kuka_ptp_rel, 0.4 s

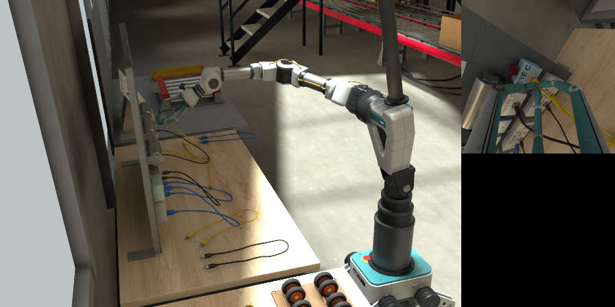R joints 121 59 -110 62 -83 33 3, 894 -483 209, 86 -1 -51, -51 0 -86, 4, tips 0 -8 197, 8 5 199, -7 4 199. Torso joints 212. Base. Camera 1005 1561 986, -18 -88 -43, -97 23 -7

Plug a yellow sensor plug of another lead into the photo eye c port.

PTP_REL {A1 -1.46, A2 1.30, A3 -0.28, A4 2.13, A5 -3.62, A6 -6.96, A7 3.33}
GRIP(0.0)
